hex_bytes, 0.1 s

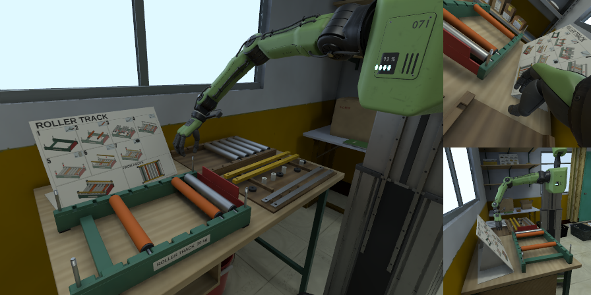R -123 349 899, 0 100 0, -75 1 -66, 42, tips 15 18 124, 21 75 125, 4 75 125, -13 76 121. Base. Camera 445, 1 34 94, 100 -4 0

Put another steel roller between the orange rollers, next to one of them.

7946FE81B800800800902800800800800800800800800800800800800800800800
